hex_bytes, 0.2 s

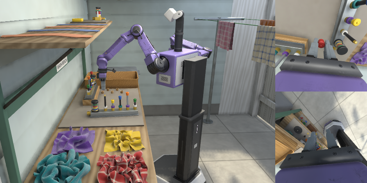R 362 477 2298, 0 100 0, 91 0 -42, 33. L -264 559 1663, -1 100 0, 7 0 -100, 22. Base. Camera 749, 0 33 94, 100 0 0

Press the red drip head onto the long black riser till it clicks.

800800800800800800A5E85BA2675E800800800FEF800800800
